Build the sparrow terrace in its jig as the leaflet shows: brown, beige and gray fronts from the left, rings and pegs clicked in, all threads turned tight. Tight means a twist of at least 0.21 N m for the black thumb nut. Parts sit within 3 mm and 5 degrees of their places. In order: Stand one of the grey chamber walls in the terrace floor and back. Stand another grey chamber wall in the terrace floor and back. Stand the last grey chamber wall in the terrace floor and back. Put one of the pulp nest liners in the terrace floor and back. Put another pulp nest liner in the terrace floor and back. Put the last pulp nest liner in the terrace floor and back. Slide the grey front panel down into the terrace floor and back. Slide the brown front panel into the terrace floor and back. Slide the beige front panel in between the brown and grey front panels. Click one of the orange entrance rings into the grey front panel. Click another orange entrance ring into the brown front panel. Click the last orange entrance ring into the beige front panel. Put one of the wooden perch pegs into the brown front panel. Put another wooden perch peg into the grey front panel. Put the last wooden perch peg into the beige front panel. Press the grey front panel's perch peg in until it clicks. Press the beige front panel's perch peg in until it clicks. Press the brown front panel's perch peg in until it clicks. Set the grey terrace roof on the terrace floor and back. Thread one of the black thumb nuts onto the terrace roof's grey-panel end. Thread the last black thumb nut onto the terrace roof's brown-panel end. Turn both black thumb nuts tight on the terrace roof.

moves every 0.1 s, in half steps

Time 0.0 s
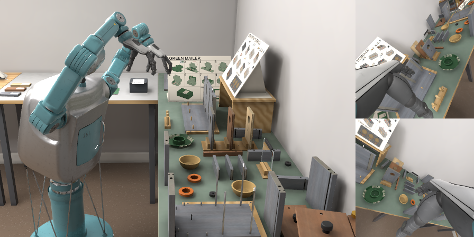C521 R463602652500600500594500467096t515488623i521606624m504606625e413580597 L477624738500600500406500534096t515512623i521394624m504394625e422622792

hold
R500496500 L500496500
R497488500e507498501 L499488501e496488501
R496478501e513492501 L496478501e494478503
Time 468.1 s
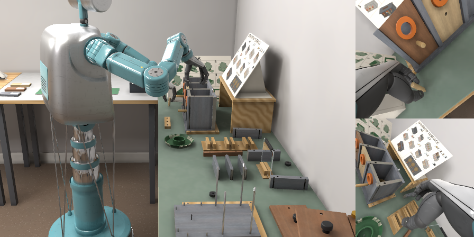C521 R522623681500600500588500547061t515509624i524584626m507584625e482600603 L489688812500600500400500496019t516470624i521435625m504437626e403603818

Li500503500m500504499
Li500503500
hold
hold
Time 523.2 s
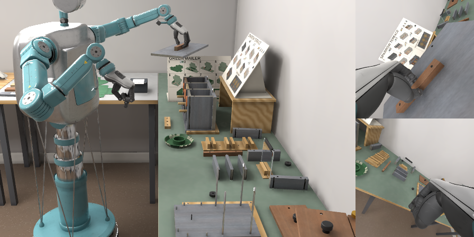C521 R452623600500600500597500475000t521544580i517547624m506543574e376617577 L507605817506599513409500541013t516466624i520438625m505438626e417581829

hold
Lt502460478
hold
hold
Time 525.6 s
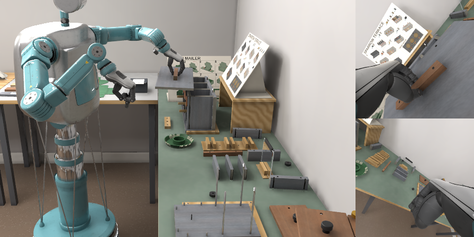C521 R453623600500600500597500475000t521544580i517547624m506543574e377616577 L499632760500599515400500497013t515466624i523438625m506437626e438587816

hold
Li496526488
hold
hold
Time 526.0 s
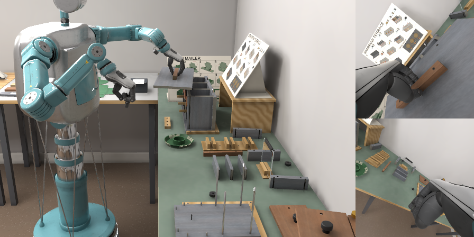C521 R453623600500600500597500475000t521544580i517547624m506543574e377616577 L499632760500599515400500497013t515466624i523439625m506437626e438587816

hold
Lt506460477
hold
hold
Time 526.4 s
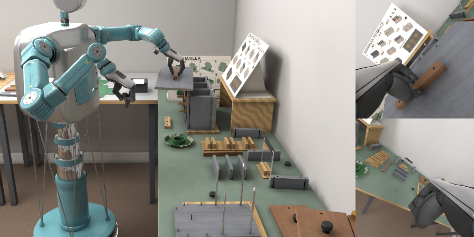C521 R453623600500600500597500475000t521544580i517547624m506543574e377616577 L499632760500599515400500497013t515466624i523438625m506437626e438587816

hold
L521492499499496499500
L548492500499494499500
L574492503500492497500
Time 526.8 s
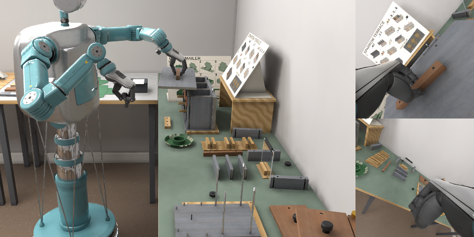C521 R453623600500600500597500475000t521544580i517547624m506543574e377616577 L502632760500599515400500495013t515466624i523438625m506437626e440588814

L583494504500492497500t507460477i497527487
L583494504499494496500
L574498503499494496500e528498466
L558502502e524498470
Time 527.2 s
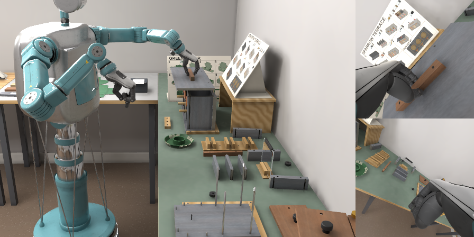C521 R453623600500600500597500475000t521544580i517547624m506543574e377616577 L521633761500599514401502489013t516466624i522438625m506438626e447589806

L542504500e517502477
L521500499e509502489
Le503496497
hold
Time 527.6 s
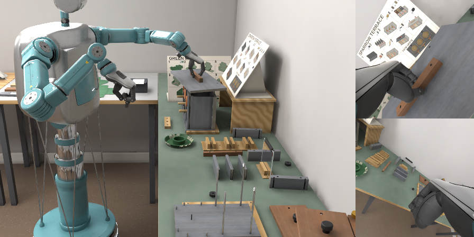C521 R453623600500600500597500475000t521544580i517547624m506543574e377617577 L527635761501599514401502489013t519466624i521438625m506439625e449589803

hold
hold
Lt502460477i498528486
hold
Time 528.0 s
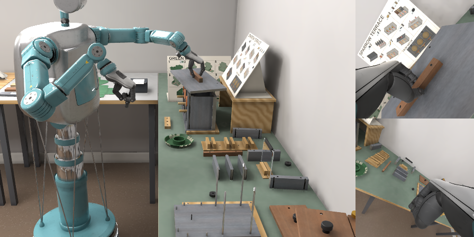C521 R453623600500600500597500475000t521544580i517547624m506543574e377617577 L527635761501599514401503489013t519466624i521438625m506439625e449589803

L497490500
hold
L499490499
hold
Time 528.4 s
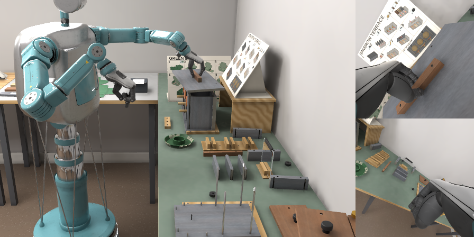C521 R453623600500600500597500475000t521544580i517547624m506543574e377617577 L527635761501599514401503489013t519467624i523438625m506439625e449589803

Lt502459477i497527487m499516492
L499490499
hold
Li499528486m500515492
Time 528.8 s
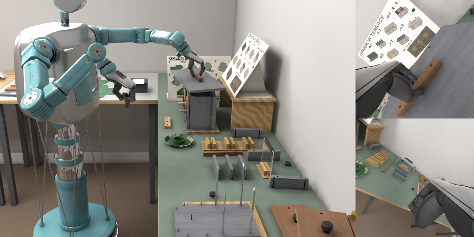C521 R453623600500600500597500475000t521544580i517547624m506543574e377617577 L527635761501599514401503489013t518466624i520438625m504439625e449589803

hold
Lt501460478i499529486m501514493
hold
hold
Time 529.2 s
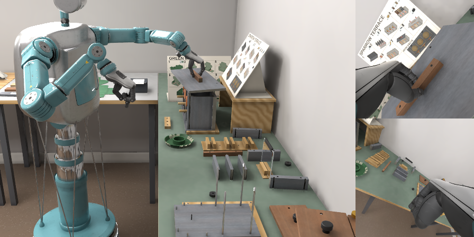C521 R453623600500600500597500475000t521544580i517547624m506543574e377617577 L527635761501599514401503489013t518467624i522438625m503439625e449589803

Li497527487
hold
hold
hold
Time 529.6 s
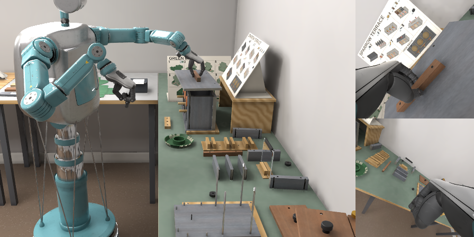C521 R453623600500600500597500475000t521544580i517547624m506543574e377617577 L527635761501599514401503489013t516466624i523438625m504438626e449589803

hold
hold
hold
hold
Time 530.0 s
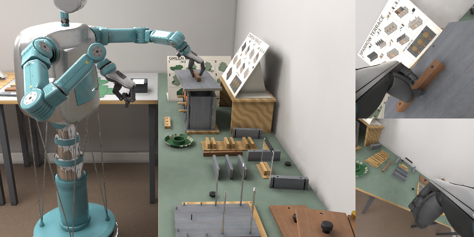C521 R453623600500600500597500475000t521544580i517547624m506543574e377617577 L527635761501599514401503489013t516466624i523438625m504438626e449589803

hold
hold
L499490499500502500500
L499490499500504500500
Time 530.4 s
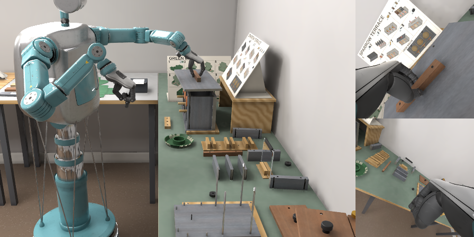C521 R453623600500600500597500475000t521544580i517547624m506543574e377617577 L527635761501599514401502489013t516466624i523438625m504438626e449589803

L497490500503506500500
L497492500503506500500
L497492497503506500500
Lm501517492
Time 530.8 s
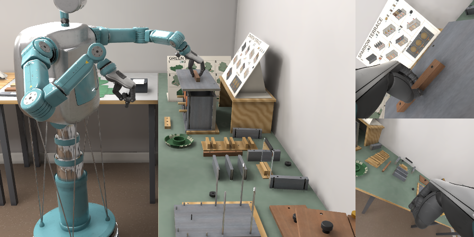C521 R453623600500600500597500475000t521544580i517547624m506543574e377617577 L527635761501599516400502494013t516466624i523438625m504438626e449589804

L499490499500506500500
L499490499500506500500
hold
hold
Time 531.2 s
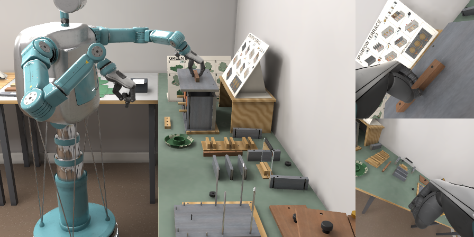C521 R453623600500600500597500475000t521544580i517547624m506543574e377617577 L527635761502599516400502497013t516466624i523438625m503438626e449589804

L499494499500502500500
L499498499
L497502500500502500500
L497502500
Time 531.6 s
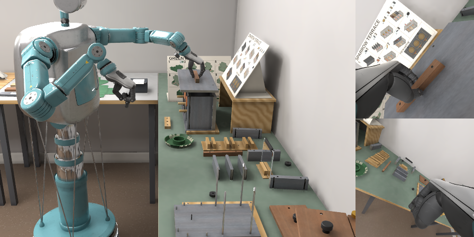C521 R453623600500600500597500475000t521544580i517547624m506543574e377617577 L527636761501599516400502498013t516466624i523438625m503438626e448589804

L499502499
L499502499
hold
hold
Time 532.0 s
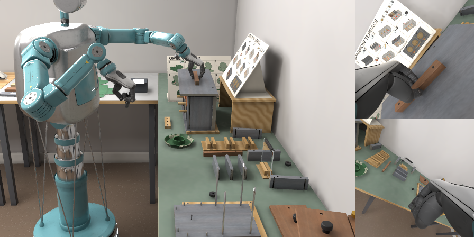C521 R453623600500600500597500475000t521544580i517547624m506543574e377617577 L527638761502599516400502498013t516466624i523438625m503438626e448590804

hold
hold
L496492499
hold
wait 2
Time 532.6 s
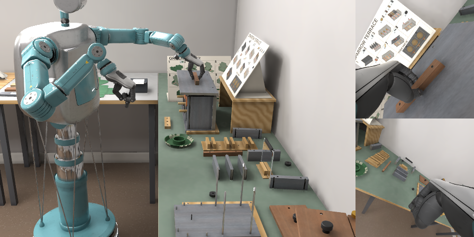C521 R453623600500600500597500475000t521544580i517547624m506543574e377617577 L527638761501599516400502498013t516466624i523438625m503438626e448590804

hold
hold
L500494497501502499500
L500500497i497528486m502517491
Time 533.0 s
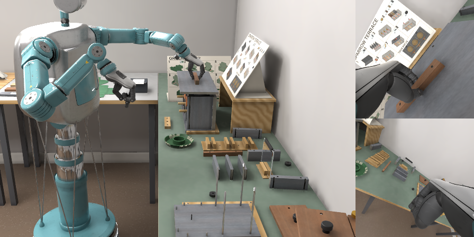C521 R453623600500600500597500475000t521544580i517547624m506543574e377617577 L527638761502599516400502499013t516466624i523438625m503438626e448590804

L500506497
L500508500501500499500
L499508499
L499506499
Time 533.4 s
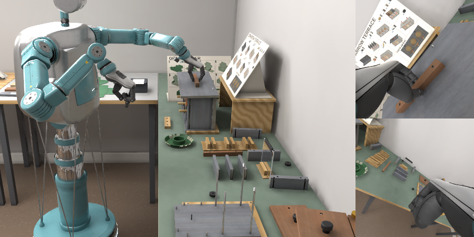C521 R453623600500600500597500475000t521544580i517547624m506543574e377617577 L527641761503598517400503499013t517467624i522438625m506438625e448591804

L499504499
hold
hold
L499498499
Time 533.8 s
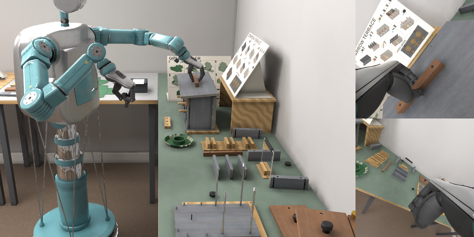C521 R453623600500600500597500475000t521544580i517547624m506543574e377617577 L527641761503598517400503499013t517467624i522439625m506439625e448592804

L497494500
hold
hold
L499492499
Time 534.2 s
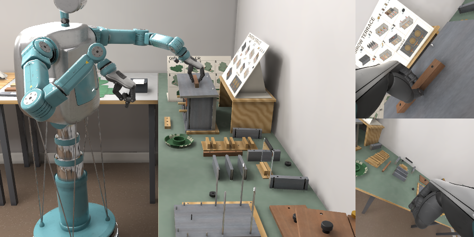C521 R453623600500600500597500475000t521544580i517547624m506543574e377617577 L527642761502598517400503499013t517467624i522439625m506439625e448592804

L497494497
L499496499
hold
hold
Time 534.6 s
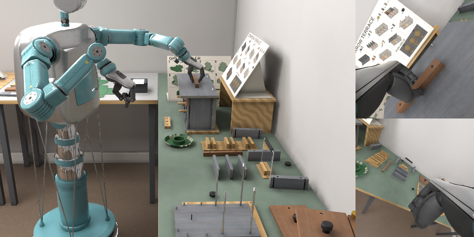C521 R453623600500600500597500475000t521544580i517547624m506543574e377617577 L527642761502598517400502499013t517467624i522439625m506439625e448592804

L499492499
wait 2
Rt500500502i499504501m500500501
Rt499499515i498518504m499501511
Rt497483537i499537505m498515535
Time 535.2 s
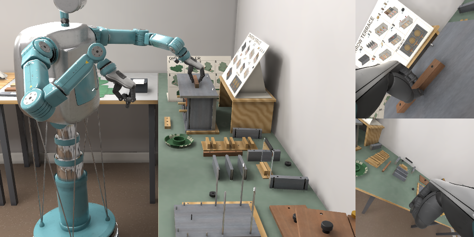C521 R453623600500600500597500475000t521544584i517550625m506543577e377617577 L527642761502598517400502499013t517467624i522439625m506439625e448592804

Rt495455542i503548502m499537547
Rt495446527i507542497m499557538
Rt497460508i506527495m500544517
Rt499481498i505514496m502530502
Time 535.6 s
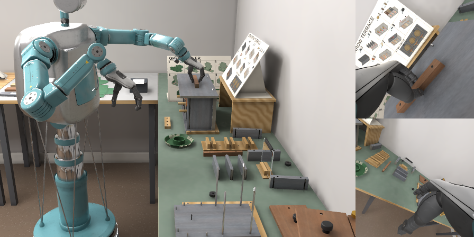C521 R453623600500600500597500475090t515493624i522599626m505597626e377617577 L527642761502598517400502499013t517467624i522439625m506439625e448592804

Rt500493498m502513499
hold
hold
hold
R514518492500504500500t500507502i500501500m500498500 Lt501466484i498522490m499513494
